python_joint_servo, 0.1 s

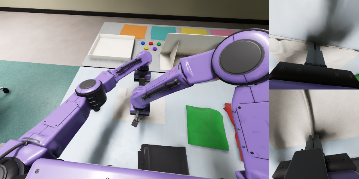R joints 125 -9 38 106 -42 -39 87, 385 7 19, 1 0 -100, 1 -100 0, 6. L joints 74 -6 98 31 -59 -114 -104, 572 9 21, -26 0 -97, 2 -100 0, 4. Torso joints 677. Base. Head 6 54. Camera 123 7 643, 58 6 -81, 10 -100 0
right.servo_j([2.183, -0.162, 0.665, 1.858, -0.735, -0.682, 1.517])
right.gripper.move(0.006)
left.servo_j([1.300, -0.109, 1.707, 0.536, -1.032, -1.996, -1.822])
left.gripper.move(0.004)
torso.move(0.677)
base.move(0.000, 0.000, 0.000)
head.move(0.100, 0.950)

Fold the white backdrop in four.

right.servo_j([2.236, -0.099, 0.702, 1.898, -0.707, -0.743, 1.461])
right.gripper.move(0.002)
left.servo_j([1.337, -0.053, 1.710, 0.637, -0.967, -2.045, -1.697])
left.gripper.move(0.002)
head.move(0.100, 0.951)
